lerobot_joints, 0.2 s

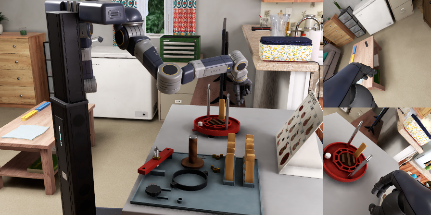R joints 90 66 -75 73 90 -69 -56, 451 -516 225, 6 -7 -100, 87 50 2, 20, tips 15 29 124, 23 64 126, 6 64 126, -10 40 66, -21 39 60. L joints 45 8 17 134 0 -110 -1, 238 449 255, 0 -9 -100, -48 -87 8, 96, tips 15 12 123, 21 -106 124, 4 -106 125, -13 -107 122, -28 -104 102. Torso joints 700. Base. Camera -802 -1464 715, 61 72 -32, 76 -65 -1
{"right_j1.pos": 89.5, "right_j2.pos": 65.6, "right_j3.pos": -75.1, "right_j4.pos": 73.3, "right_j5.pos": 89.8, "right_j6.pos": -69.1, "right_j7.pos": -56.2, "right_grip.pos": 21, "right_thumb_x.pos": 14.9, "right_thumb_y.pos": 29.5, "right_thumb_z.pos": 124.5, "right_index_x.pos": 23.4, "right_index_y.pos": 64.1, "right_index_z.pos": 125.7, "right_middle_x.pos": 6.2, "right_middle_y.pos": 64.4, "right_middle_z.pos": 125.8, "right_ring_x.pos": -9.8, "right_ring_y.pos": 40.3, "right_ring_z.pos": 66.2, "right_little_x.pos": -21.3, "right_little_y.pos": 38.6, "right_little_z.pos": 60.0, "left_j1.pos": 45.1, "left_j2.pos": 8.4, "left_j3.pos": 17.5, "left_j4.pos": 134.3, "left_j5.pos": 0.4, "left_j6.pos": -110.3, "left_j7.pos": -0.6, "left_grip.pos": 100, "left_thumb_x.pos": 15.1, "left_thumb_y.pos": 12.0, "left_thumb_z.pos": 123.1, "left_index_x.pos": 21.1, "left_index_y.pos": -105.7, "left_index_z.pos": 124.2, "left_middle_x.pos": 4.0, "left_middle_y.pos": -106.2, "left_middle_z.pos": 125.3, "left_ring_x.pos": -12.5, "left_ring_y.pos": -106.9, "left_ring_z.pos": 121.5, "left_little_x.pos": -28.1, "left_little_y.pos": -104.4, "left_little_z.pos": 102.2, "t1.pos": 699.8, "forward.pos": 0.0, "left.pos": 0.0, "turn_left.pos": 0.0}

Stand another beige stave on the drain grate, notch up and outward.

{"right_j1.pos": 92.0, "right_j2.pos": 65.9, "right_j3.pos": -73.8, "right_j4.pos": 66.8, "right_j5.pos": 93.1, "right_j6.pos": -72.3, "right_j7.pos": -68.1, "right_grip.pos": 21, "right_thumb_x.pos": 15.0, "right_thumb_y.pos": 30.0, "right_thumb_z.pos": 124.5, "right_index_x.pos": 23.4, "right_index_y.pos": 64.2, "right_index_z.pos": 125.7, "right_middle_x.pos": 6.2, "right_middle_y.pos": 64.6, "right_middle_z.pos": 125.8, "right_ring_x.pos": -9.9, "right_ring_y.pos": 40.1, "right_ring_z.pos": 65.4, "right_little_x.pos": -21.1, "right_little_y.pos": 38.6, "right_little_z.pos": 60.0, "left_j1.pos": 45.1, "left_j2.pos": 8.6, "left_j3.pos": 17.5, "left_j4.pos": 134.3, "left_j5.pos": 0.3, "left_j6.pos": -110.4, "left_j7.pos": -0.6, "left_grip.pos": 100, "left_thumb_x.pos": 15.1, "left_thumb_y.pos": 12.0, "left_thumb_z.pos": 123.1, "left_index_x.pos": 21.1, "left_index_y.pos": -105.7, "left_index_z.pos": 124.2, "left_middle_x.pos": 4.0, "left_middle_y.pos": -106.2, "left_middle_z.pos": 125.3, "left_ring_x.pos": -12.5, "left_ring_y.pos": -106.9, "left_ring_z.pos": 121.5, "left_little_x.pos": -28.1, "left_little_y.pos": -104.4, "left_little_z.pos": 102.2, "t1.pos": 699.2, "forward.pos": 0.0, "left.pos": 0.1, "turn_left.pos": 0.0}
